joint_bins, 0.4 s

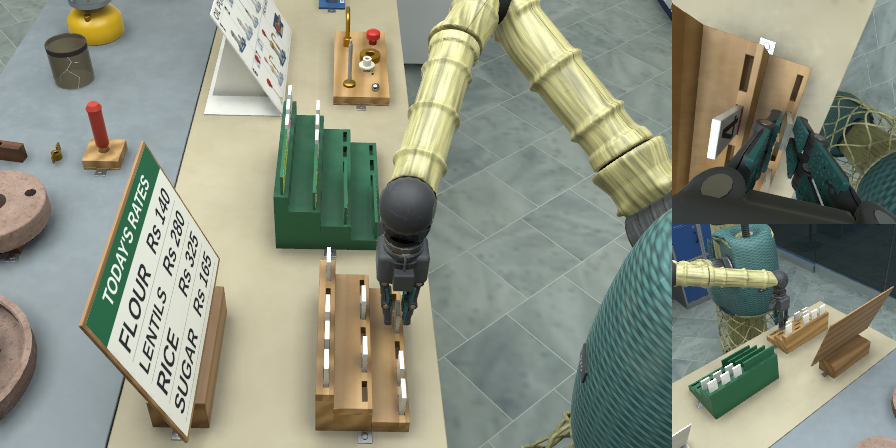R joints 126 38 66 131 -68 -72 -17, 507 -57 76, -1 0 -100, -98 -20 1, 18. Torso joints 474. Camera 459 762 1027, 14 -72 -68, -98 -21 2

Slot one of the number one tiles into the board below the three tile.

127 127 126 128 126 130 129 42 128
